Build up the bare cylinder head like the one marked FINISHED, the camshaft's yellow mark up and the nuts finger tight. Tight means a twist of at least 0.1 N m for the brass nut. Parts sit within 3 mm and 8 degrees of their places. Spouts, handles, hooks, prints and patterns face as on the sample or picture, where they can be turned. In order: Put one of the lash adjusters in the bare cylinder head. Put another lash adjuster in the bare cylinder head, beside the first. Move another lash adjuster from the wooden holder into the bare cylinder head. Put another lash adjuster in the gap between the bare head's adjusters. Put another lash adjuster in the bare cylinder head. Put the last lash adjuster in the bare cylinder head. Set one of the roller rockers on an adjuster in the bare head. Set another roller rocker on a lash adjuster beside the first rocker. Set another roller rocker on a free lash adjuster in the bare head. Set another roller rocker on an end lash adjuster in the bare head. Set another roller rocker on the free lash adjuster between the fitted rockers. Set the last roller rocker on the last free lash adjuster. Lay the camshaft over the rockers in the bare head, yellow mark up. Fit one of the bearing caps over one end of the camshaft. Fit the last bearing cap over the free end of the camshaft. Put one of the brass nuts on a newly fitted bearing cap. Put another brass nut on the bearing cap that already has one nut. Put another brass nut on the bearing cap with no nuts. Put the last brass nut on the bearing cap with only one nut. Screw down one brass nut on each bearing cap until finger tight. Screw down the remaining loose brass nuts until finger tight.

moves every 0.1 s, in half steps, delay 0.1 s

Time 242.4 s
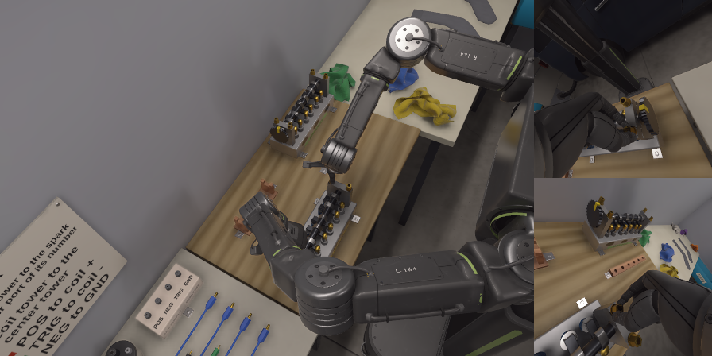C557 R520737401496598481518520596003t512528604i515549605m506538553r492536547l482536543e562647430 L487737347480598504403480513003t515472605i516452605m506462553r491464547l481465543e505656294

R502494501497494500500t500499500i499502500 L503494497499494502500t501501500i497499500
R500494500498458499500t500499500i499502500 L503494500499458502500t501501500i499498500e500498487
R500496500498418499500t500498500i499502500 L502496504499418502500t501501500
R500498500500386500500t500495500i499505500m500500501r500500501l500499501e509490515 L502498504500388500500t501505499i500495499m500500501r500501501l500500501e507494459
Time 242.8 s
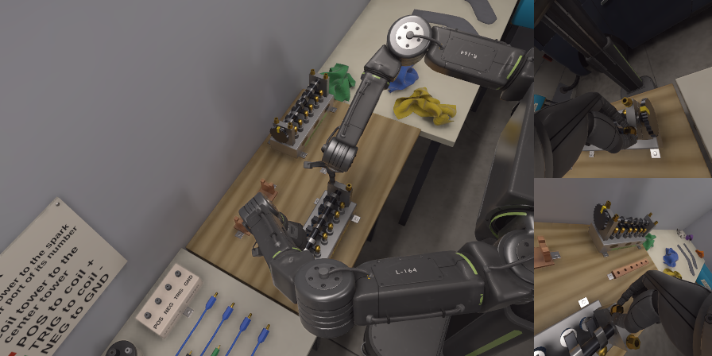C557 R520736401499598479505521598006t512526604i514551605m506538553r492536547l482536543e563646431 L487736347479598501402479500007t515475605i513449605m506462553r491464547l481465543e505655293

R501498498500374500500t501494500m500500502r500498503l501497502e533508555 L502498504500376500500t499506499i499492499m500500502r500500503l500500502
R498498499500370500500t501496500i500504500m500499506r500499505l501497504 L501498506500372500500t498504500i499492500m500501506r500502505l501502504
R498498499499372502500i500502500m500500505r500499503l500500504 L499496504500372500500i499496501m500500505r500501503l500501502
R500498497499372502500m500500505r500500502l500500503e541510557 L499498504501372498500t498499500i500500501m500500505r501502504l501502504e516496446
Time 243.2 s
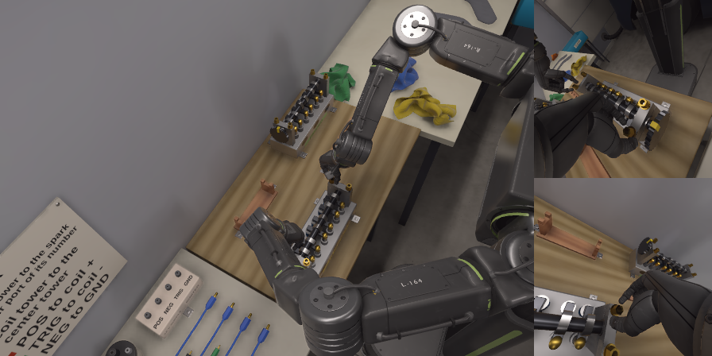C557 R519736401514598484438521576014t512521604i513556605m506537556r492534551l482533545e567645438 L487736347484598486427479435015t514480604i513441605m506463556r491465551l482466546e506653285

R501498496499372502500r500500502l500499502 L499498502501372498500t499499500m500500505l501501503e517504444
R502498494500370500500l501499502e541516548 L499498502503372500500m500501503r500501503l501501503e515506450
R503500497498370499500i499501500m500500502e536516542 L499498502502374501500m500500503e517506460
R503500497498370499500r500500502e531522535 L499496502502374501500l500500501e514510470
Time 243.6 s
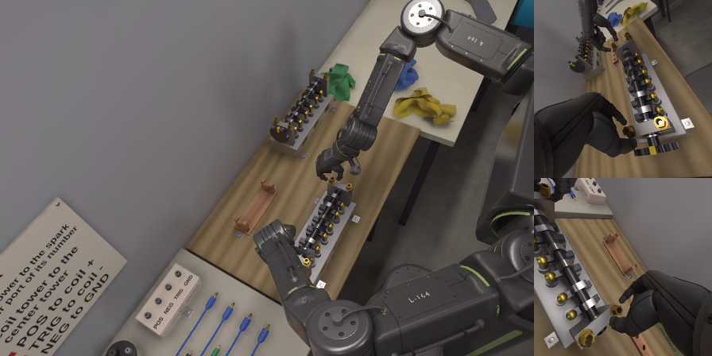C557 R519736401521598499403521511014t512520604i513557605m506537560r492534553l482532548e574646446 L486736347498598479492478403014t513479605i513442606m506464561r492467554l482467549e509653275

R503498497497372500500l500500501 L499496502501372498500r500500501
R503498497496372502500m500500501l500500501 L497498500503370500500
R503498497496372502500r500500501 L497498497502370501500
R504498495497370500500 L497498497500370503500
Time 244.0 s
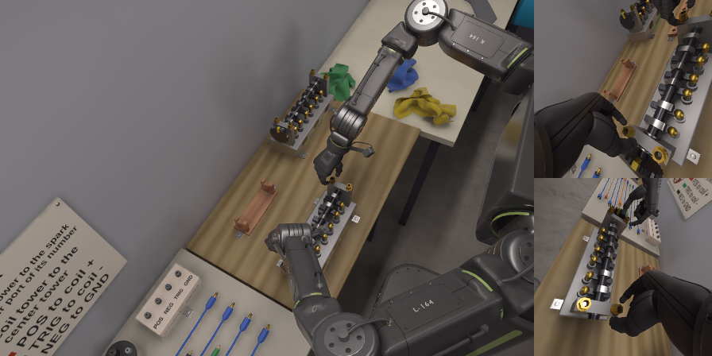C557 R520736401518597514423522441015t512520604i512558605m506537561r492534555l482532550e578648450 L486736347514598483560478423014t513479605i513442606m506463562r492467555l482467550e511654270

R505498497497368500500m500500501 L497498497500372503500
R508498499497368500500 L500498497500372503500e483510543
R508498499497368500500 L501498496499372502500e479498558
R508500499497368500500e462526459 L504498495499372502500e472476575
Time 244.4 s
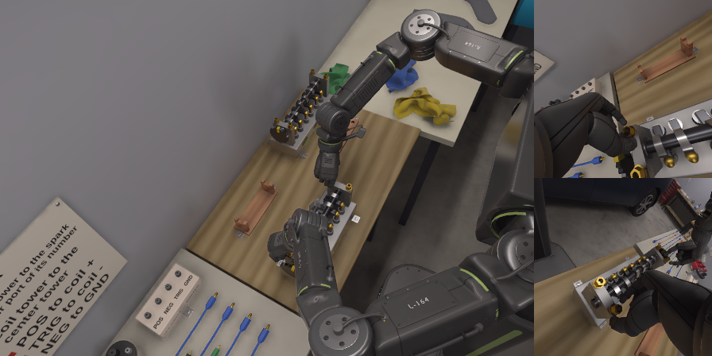C557 R520736401504598521486522403015t512520604i512558605m506537562r492534555l482533550e577659451 L486736346521598498597479486014t513479605i513442606m506463562r492467555l482467550e510658274

R508500499497368500500 L504498495498370499500e477454589
R508498499499368502500e450488441 L505498494497370500500e481444600
R507498501500376500500e451472440 L505496494497378500500e487450590
R506498502500412500500 L504496495497414500500e493470566
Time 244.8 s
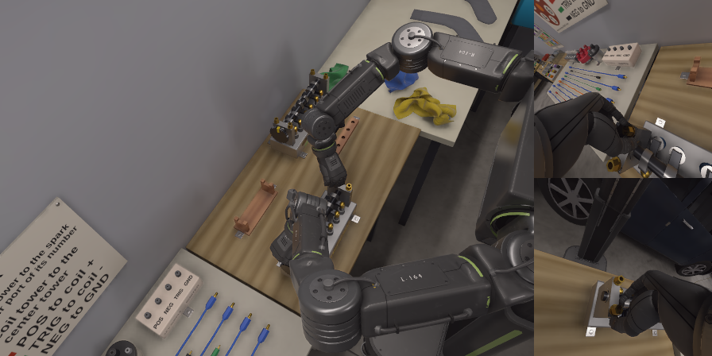C557 R520736400488598516558521421015t512520604i512558605m506537562r492534555l482533550e571662444 L486736346518598513579478557014t513479605i513442606m506463562r492467555l482467550e506652287

L503496497497454500500
hold
hold
R502498501
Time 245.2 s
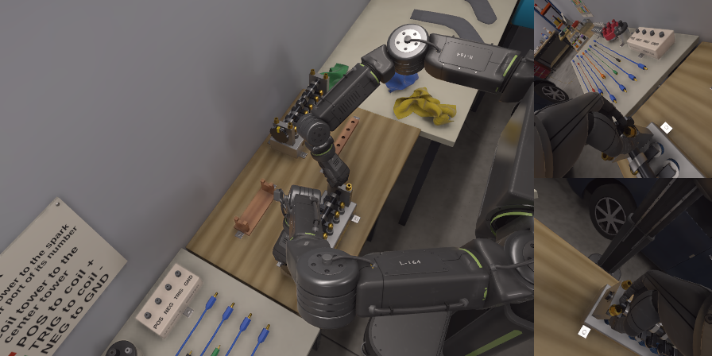C557 R520736400484598512578520441015t512520604i512558605m506537562r492534555l482533550e567658438 L486736346513598517560479577014t513479605i513442606m506463562r492467555l482467550e505647294

hold
R502500501502500501500t500504500i500496500 L503500500t499494500i500506500
R502504501 L503504500
Ri500496500 Lt500495500i501506500
Rt500503500i501496500 L504504501500498500500t500495500i501506500
